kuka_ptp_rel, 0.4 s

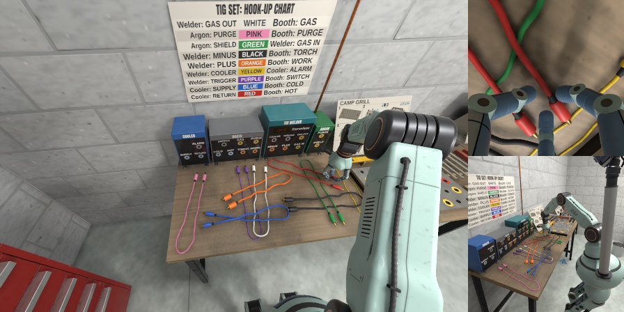R joints 32 47 77 0 50 59, 484 -342 24, -4 -6 -100, -2 -100 6, 26, tips 0 -21 147, 18 11 146, -18 11 146. Torso joints 283. Base. Head -8 46. Camera 52 199 685, 69 -10 -72, -14 -99 0

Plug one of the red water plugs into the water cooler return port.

PTP_REL {A1 -0.07, A2 0.47, A3 0.00, A4 -0.01, A5 -0.46, A6 0.08}
GRIP(26.6)
